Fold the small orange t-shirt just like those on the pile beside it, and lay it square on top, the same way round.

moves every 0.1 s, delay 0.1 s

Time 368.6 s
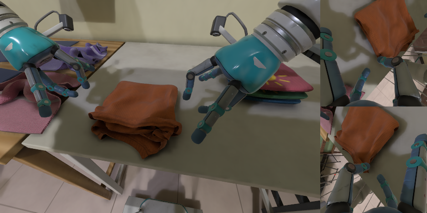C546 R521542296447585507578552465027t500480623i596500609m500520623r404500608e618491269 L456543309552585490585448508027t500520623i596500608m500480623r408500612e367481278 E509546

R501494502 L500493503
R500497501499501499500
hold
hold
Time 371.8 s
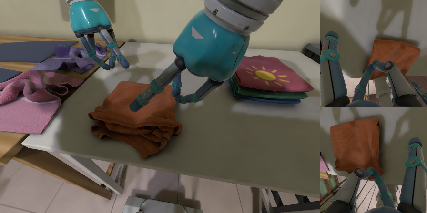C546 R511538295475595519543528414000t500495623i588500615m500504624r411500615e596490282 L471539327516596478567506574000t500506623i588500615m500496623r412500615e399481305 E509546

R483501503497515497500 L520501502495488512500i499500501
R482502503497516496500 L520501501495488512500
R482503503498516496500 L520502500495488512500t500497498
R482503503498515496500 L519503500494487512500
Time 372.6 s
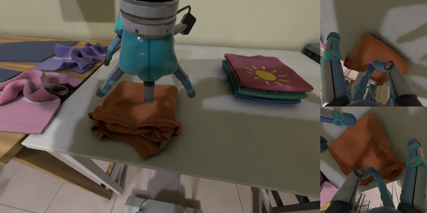C546 R497541298494598518502518402000t500494623i586500616m500504624r410500614e572492287 L487542327492592462528539588000t500506622i586500616m500496623r412500615e428482312 E509546

R488505504499506499500t500503498 L509505495499495502500
R489506504499505499500 L508507495499497501500
R491507504499505499500m500496497 L508507494500497500500
R493507503499505499500 L506507494500497499500
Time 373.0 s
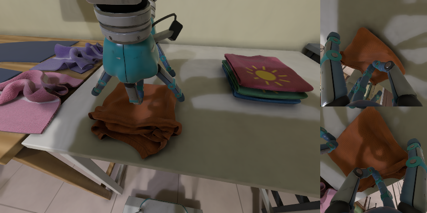C546 R492544300499599516491516402000t500494623i586500616m500504623r410500614e565493286 L491545326491591459519542589000t500506623i586500616m500496623r411500615e434484312 E509546

R494507502499505499500 L504508495500497500500
R496507501499504499500t500502498 L502508497500498500500
R499507500 L500507499500499500500
R500506500 L500506499
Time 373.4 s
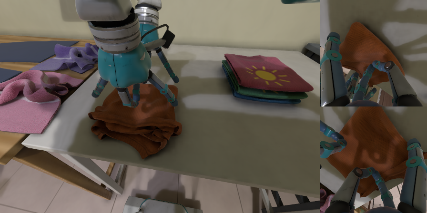C546 R489547302502599514484514402000t500494622i586500616m500504623r410500614e560494285 L493549324493591458515542589000t500506623i586500616m500496623r411500615e435486312 E509546

R500506499 L500506499
R500506499 L500506499
R500506499t500505498i501500500m500493496 L500506499
R499506499t500509495i498500501m500487492r501500500 L500506499t500495497i501500500m500507496r498500498
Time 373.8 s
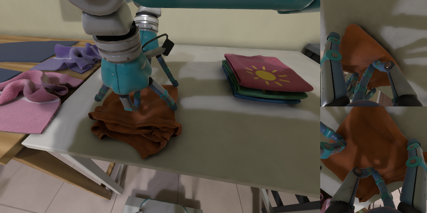C546 R490551302502599514484514402000t500494622i586500616m500504623r410500614e560496285 L493552324493591458515542589000t500506623i586500616m500496623r411500615e435488311 E509546

R499505499t500512494i495500503m500484489r503500502 L500506499t500491495i499500501m500513492r499500499
R500504499m500484490r504500502 L499506499t500489493i496500502m500516489r501500500
R500504499i494500503r506500504 L500505499t500489494i497500502m500516490r501500501
R500505500i494500503m500483490r506500504 L500505499i496500502r501500501
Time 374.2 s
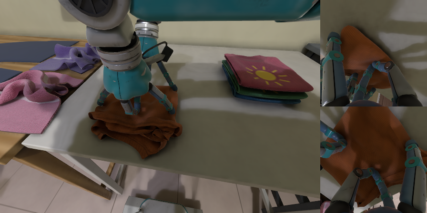C546 R489554302502599514484514402000t500496622i583500618m500504622r412500615e560497284 L493556324493591458515542589000t500505622i585500617m500497622r413500616e436489311 E509546

R500504499t500511494i494500503m500483489r506500503 L500504499i495500503
R500502499m500482489r506500503 L500502499t500489494m500516490
Ri497500502 Li495500502r501500500
Ri497500501r505500502
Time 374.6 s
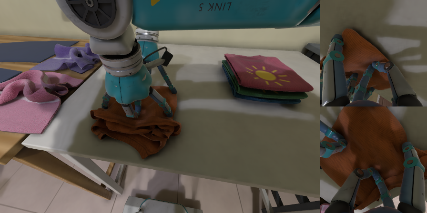C546 R489556302502599514484514402000t500496623i578500620m500504623r419500619e560498284 L493558324493591458515542589000t500505622i581500620m500496623r414500617e437490310 E509546

Rr504500502 Li497500501m500517489
Li497500501r504500502
Lr506500503
hold
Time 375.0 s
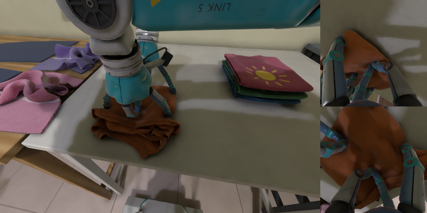C546 R489556302502599514484514402000t500496623i576500621m500504623r424500621e560498284 L493558324493591458515542589000t500504623i577500621m500496623r417500618e437490310 E509546

Lr506500503
Lr506500503
hold
hold
Lr502500501
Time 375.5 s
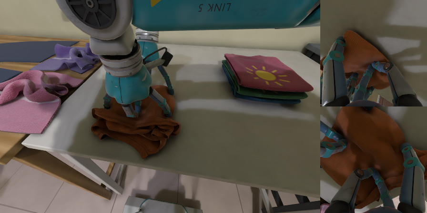C546 R489556302502599514484514402000t500496623i576500621m500504623r424500622e560498284 L493558324493591458515542589000t500504623i576500621m500496623r423500621e437490310 E509546

hold
R500499498 L499500499
R500499497
R500499497499500500500
R500499496 L500500499
R499499495
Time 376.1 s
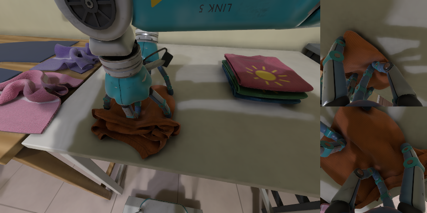C546 R489556301502599513484513402000t500495623i576500621m500504623r424500622e560498284 L493558324493591458515542589000t500504623i576500621m500496623r423500621e436491310 E509546

R499499495499500500500
R499499494
R499499493499500500500
R499498492499500500500
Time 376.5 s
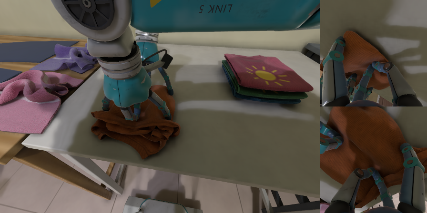C546 R489556299502599512484512402000t500495623i576500621m500504623r424500622e560499284 L493558324493591458515542589000t500504623i576500621m500496623r423500621e436491310 E509546

R499498491498500500500
R498499491
R498499491498500500500
R499498490
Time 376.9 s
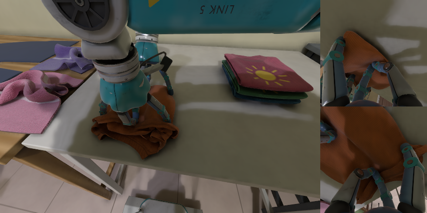C546 R488556296501600510484510402000t500495623i576500621m500504623r424500622e559499283 L493558324493591458515542589000t500504623i576500621m500496623r423500621e436491310 E509546

R499498489499500500500t500512493 L500500499
R498499490498500500500
R498499491
R499498491498500501500
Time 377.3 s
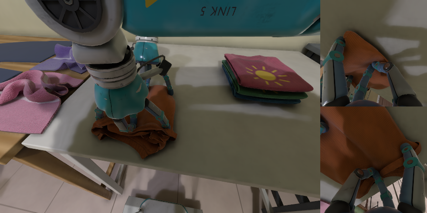C546 R488556292502600507484507402000t500496623i576500621m500504623r424500622e559500283 L493558324493591458515542589000t500504623i576500621m500496623r423500621e436491310 E509546

R499498491498500501500
R499499492498501500500
R498499492498501500500
R498498492498500500500
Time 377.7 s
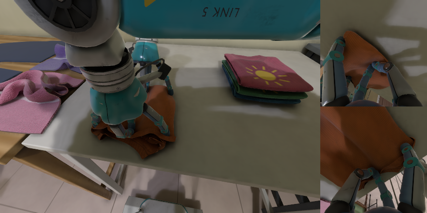C546 R487555288501600504483504402000t500496623i576500621m500504623r424500622e559501282 L493558324493591458515542589000t500504623i576500621m500496623r423500621e436491310 E509546

R499498493
R499498494499500501500
R499498494498500501500
R499498495
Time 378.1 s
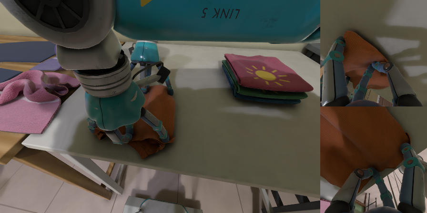C546 R487555285500600502483502401000t500496623i576500621m500504623r424500622e559502282 L493558324493591458515542589000t500504623i576500621m500496623r423500621e437491310 E509546

R499499495499500500500
hold
hold
hold
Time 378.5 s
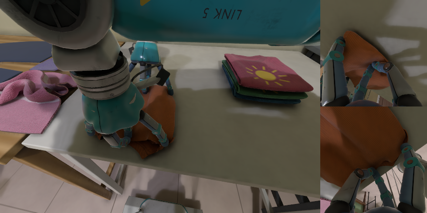C546 R486555283500600500483500401000t500496623i576500621m500504623r424500622e559502282 L493558324493591458515542589000t500504623i576500621m500496623r423500621e437491310 E509546

hold
R500495498t500511493 L500496499
R500492497t500503496i505500498m500492493r495500498 L499493499t500497497i505500498m500508494r496500498
R500490498t500488500i514500492m500510499r488500494 L499491499t500512500i513500493m500490499r488500493
R500490498t500480500i514500492m500522500r485500491 L500489500501499500500t500520500i518500489m500478500r485500490
R500489498t500480501i515500490m500523501 L500488500t500520501m500477502r484500489
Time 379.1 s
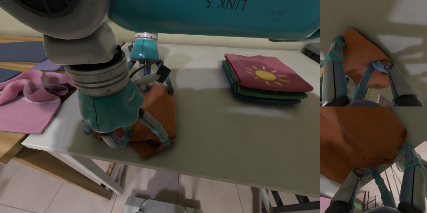C546 R486553283500600500483500401000t500493622i580500619m500504622r419500620e559501282 L493556324493591458515542589000t500507622i580500619m500496622r420500619e436490310 E509546

R500489498i510500492 L500488500i509500493m500483502
R500490498i506500495r496500497 L500489500i505500496
R500490498i503500497 L500490500501499500500
R501490499i501500499 L499491500502498500500
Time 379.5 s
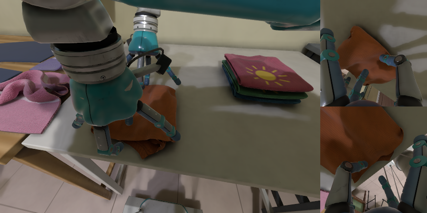C546 R486549282500600500483500401039t500474623i594500610m500526623r410500614e559500283 L493552324493591459514542590039t500526623i595500610m500474623r404500609e434487311 E509546

R503491501500499500500r497500497 L497491500503498501500
R508491503r497500497 L495492501504497501500
R514491505500498500500r497500497 L492493502504496500500
R520491508 L488493503505495500500
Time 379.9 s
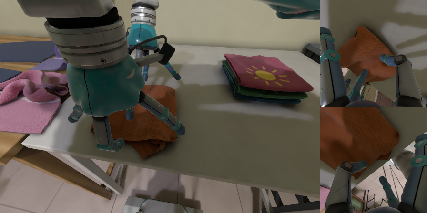C546 R488545283500600500484500401041t500473623i595500609m500527623r408500612e560498284 L492549324494593463510538592040t500527623i597500608m500473624r403500608e431485312 E509546

R524491511500498499500 L485493503506495501500
R526492514500498499500 L484493503506496501500
R525493516500498500500 L482494503505496501500
R521494516500498500500 L482495504505495501500
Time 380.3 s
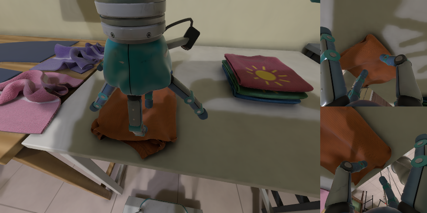C546 R498541288501600500487500401041t500473623i595500609m500527623r408500612e570496285 L486546327496595470504530595041t500527623i597500608m500473624r403500608e423482312 E509546

R517496517500498500500 L484495503505495501500
R511498517500498500500 L486495502506495501500
R506499517500498500500 L489496502506495501500
R503499517 L493498501505496500500
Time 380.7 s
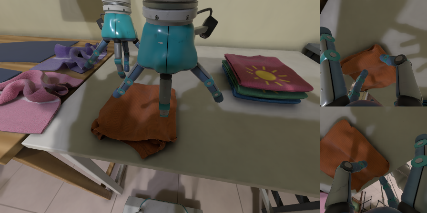C546 R506540295500600500490500400041t500473623i595500609m500527623r408500612e577493286 L479544329497597478496522597041t500527623i597500608m500473624r403500608e415479311 E509546

R502500518500499500500 L496499499505496500500
R503501518500498500500 L498499499505497500500
R503501517 L499499499505497500500
R503502517501499500500 L500500499504497500500
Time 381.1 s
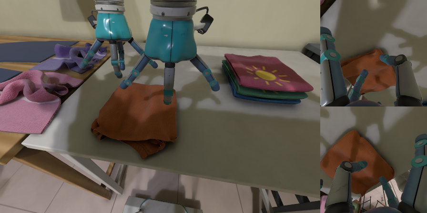C546 R507541303500600499493499400041t500473623i595500609m500527623r408500612e578492286 L477544329498599485490514598041t500527623i597500608m500473624r403500608e411478310 E509546

R502502517501499500500 L499501499504498499500
R502503516 L499502499504498499500
R502503515500498500500 L500502499504498500500
R503504515 L500502499504498500500
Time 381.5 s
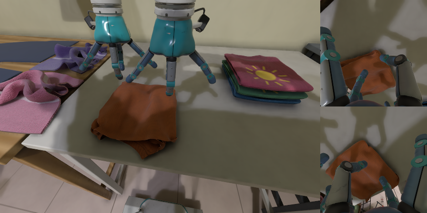C546 R509542311500600500494500400041t500473623i595500609m500527623r408500612e577491287 L476545329499600491487508599041t500527623i597500608m500473624r403500608e410478310 E509546

R503504515 L500502499503498500500
R502504514501499499500 L500502499503498500500
R502504513 L500502499503498500500
R502504512500499500500 L499502499503499500500
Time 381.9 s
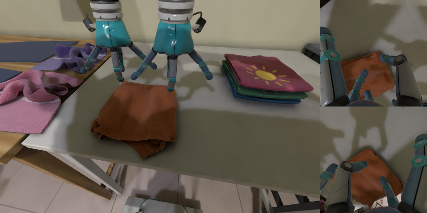C546 R510544318500600500496500400041t500473623i595500609m500527623r408500612e575490287 L477547329499600497483503599041t500527623i597500608m500473624r403500608e409479310 E509546

R502503510 L500501499502499500500
R501501506 L500500499
hold
hold
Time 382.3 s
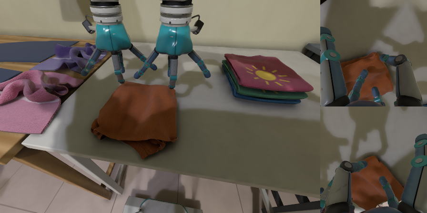C546 R511546322500600500497500400041t500473623i595500609m500527623r408500612e574490287 L476548329500600499482501598041t500527623i597500608m500473624r403500608e409479309 E509546

hold
R499501501 L501500500501500499500
R499503503 L503503501
R498505504 L503505501
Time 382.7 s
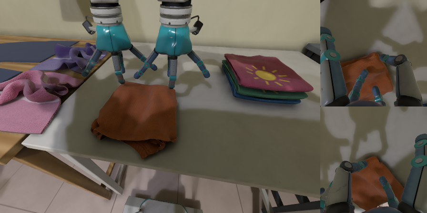C546 R511547323500600500497500400041t500473623i595500609m500527623r408500612e574490287 L477548330500600500482500598041t500527623i597500608m500473624r403500608e408480309 E509546

R498507504 L503505501
R499508503 L503506500
R499508501501500500500 L502507500
R499508500 L501508500
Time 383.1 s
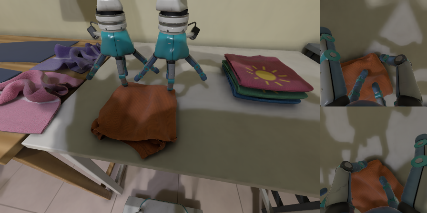C546 R510550325500600500497500400041t500473623i595500609m500527623r408500612e572491287 L478552330500600500482500598041t500527623i597500608m500473624r403500608e410481309 E509546

R499508499 L501508499
R500508499 L501508499
R500508499 L500508499
R500507499 L499507499
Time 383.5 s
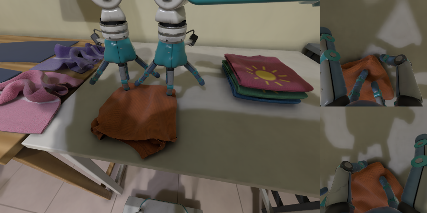C546 R510555325500600500497500400041t500473623i595500609m500527623r408500612e571493286 L479556330501600500482500598040t500527623i597500608m500473623r403500608e411484309 E509546

R500505499 L500505499
R500502500 L500503500m500499500
hold
hold
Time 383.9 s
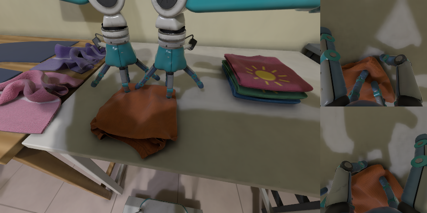C546 R510557325500600500497500400040t500473623i595500609m500527623r408500612e570495286 L479557330501600500482500598040t500527623i597500608m500473622r403500608e411485309 E509546

hold
Rm500500501
hold
R500500499m500501501 Lm500498501
R500501500498500500500 L499501500499500500500
R500501500496499500500 L499502500497500500500
R500501500495499500500 L500503500495499499500m500498502
R500502501494500500500 L500503500495500499500
